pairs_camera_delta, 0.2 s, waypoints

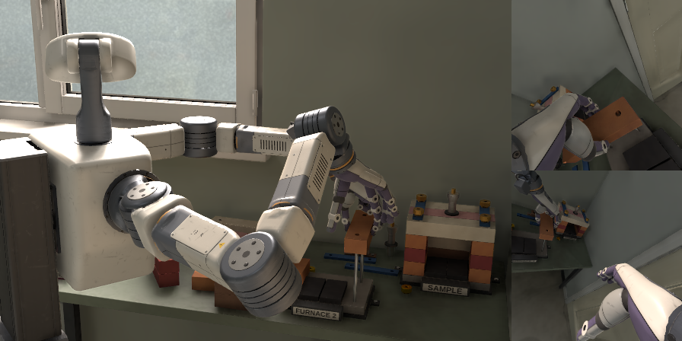R 191 94 1450, -1 95 30, 85 -15 50, 96, tips 15 -12 123, 21 106 124, 4 106 125, -13 107 122, -28 104 102. L 257 139 1871, -1 95 30, -96 -9 27, 47, tips 14 -16 124, 24 -79 126, 6 -79 125, -10 -43 56, -22 -42 51. Base. Camera 896, 0 -95 -30

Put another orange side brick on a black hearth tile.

R: position x=+0 y=+0 z=+0 thumb thumb_x=+0 thumb_y=+0 thumb_z=+0 | L: position x=+0 y=+38 z=+12 rotation rx=+0.0 ry=+0.0 rz=+0.0 grip=-14 thumb thumb_x=+3 thumb_y=-41 thumb_z=-14 index index_x=-2 index_y=+23 index_z=-5 middle middle_x=+0 middle_y=+23 middle_z=-7 ring ring_x=+0 ring_y=+0 ring_z=+0 little little_x=+1 little_y=+0 little_z=+1 | base forward=+0 left=+0 turn_left=+0.0
